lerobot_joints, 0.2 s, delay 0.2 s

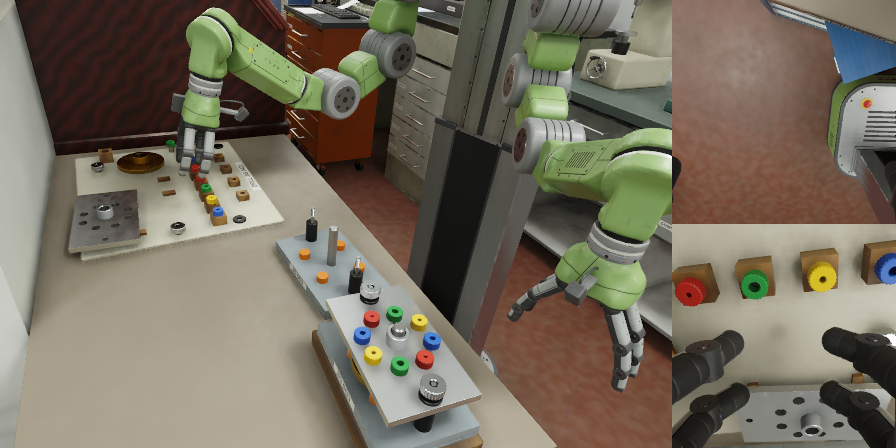R joints 3 1 49 73 122 140 50, 574 -239 103, 24 -8 -97, 32 95 0, 45, tips 18 -31 147, 18 30 147, -18 30 147, -18 -31 146. L joints 44 -23 77 60 116 152 162, 358 467 73, 0 0 -100, 0 -100 0, 126, tips 18 74 147, 18 -74 147, -18 -74 147, -18 74 147. Torso joints 750. Base. Camera 914 590 520, -57 -63 -53, -77 64 7
{"right_j1.pos": 3.0, "right_j2.pos": 1.3, "right_j3.pos": 49.4, "right_j4.pos": 72.6, "right_j5.pos": 122.0, "right_j6.pos": 140.2, "right_j7.pos": 49.8, "right_grip.pos": 36, "right_thumb_x.pos": 18.2, "right_thumb_y.pos": -30.7, "right_thumb_z.pos": 146.6, "right_index_x.pos": 18.4, "right_index_y.pos": 30.4, "right_index_z.pos": 146.8, "right_middle_x.pos": -18.4, "right_middle_y.pos": 30.4, "right_middle_z.pos": 146.6, "right_ring_x.pos": -18.4, "right_ring_y.pos": -30.5, "right_ring_z.pos": 146.4, "left_j1.pos": 44.3, "left_j2.pos": -22.6, "left_j3.pos": 76.9, "left_j4.pos": 60.1, "left_j5.pos": 116.2, "left_j6.pos": 152.4, "left_j7.pos": 161.9, "left_grip.pos": 100, "left_thumb_x.pos": 18.4, "left_thumb_y.pos": 74.0, "left_thumb_z.pos": 146.6, "left_index_x.pos": 18.4, "left_index_y.pos": -74.1, "left_index_z.pos": 146.5, "left_middle_x.pos": -18.4, "left_middle_y.pos": -74.1, "left_middle_z.pos": 146.5, "left_ring_x.pos": -18.4, "left_ring_y.pos": 74.1, "left_ring_z.pos": 146.5, "t1.pos": 749.6, "forward.pos": 0.0, "left.pos": 0.0, "turn_left.pos": 0.0}

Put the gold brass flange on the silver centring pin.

{"right_j1.pos": 15.8, "right_j2.pos": 9.2, "right_j3.pos": 43.1, "right_j4.pos": 67.6, "right_j5.pos": 130.4, "right_j6.pos": 132.7, "right_j7.pos": 43.8, "right_grip.pos": 36, "right_thumb_x.pos": 18.4, "right_thumb_y.pos": -30.4, "right_thumb_z.pos": 146.5, "right_index_x.pos": 18.4, "right_index_y.pos": 30.6, "right_index_z.pos": 146.4, "right_middle_x.pos": -18.4, "right_middle_y.pos": 30.2, "right_middle_z.pos": 146.3, "right_ring_x.pos": -18.4, "right_ring_y.pos": -30.4, "right_ring_z.pos": 146.6, "left_j1.pos": 44.3, "left_j2.pos": -22.6, "left_j3.pos": 76.8, "left_j4.pos": 60.2, "left_j5.pos": 116.2, "left_j6.pos": 152.4, "left_j7.pos": 161.9, "left_grip.pos": 100, "left_thumb_x.pos": 18.4, "left_thumb_y.pos": 74.0, "left_thumb_z.pos": 146.6, "left_index_x.pos": 18.4, "left_index_y.pos": -74.1, "left_index_z.pos": 146.5, "left_middle_x.pos": -18.4, "left_middle_y.pos": -74.1, "left_middle_z.pos": 146.5, "left_ring_x.pos": -18.4, "left_ring_y.pos": 74.1, "left_ring_z.pos": 146.5, "t1.pos": 749.8, "forward.pos": 0.1, "left.pos": 0.0, "turn_left.pos": 0.0}
